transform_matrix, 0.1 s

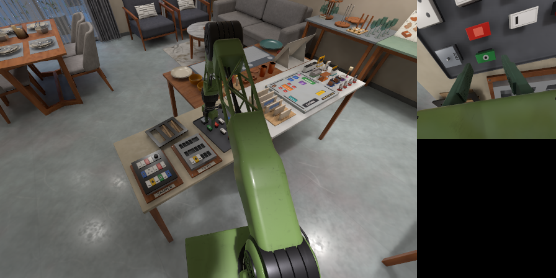R 941 1 67, 0 0 -100, -89 -46 0, 60. Head -11 49. Camera 17 180 987, 65 -12 -75, -18 -98 0
matrix: 0.464 -0.886 -0.001 0.941 -0.886 -0.464 -0.004 0.001 0.003 0.003 -1.000 0.067; gripper: 0.060
head: -0.184 0.854

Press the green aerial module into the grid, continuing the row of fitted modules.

matrix: 0.464 -0.886 0.004 0.942 -0.886 -0.464 -0.005 -0.001 0.006 -0.001 -1.000 0.057
head: -0.185 0.854
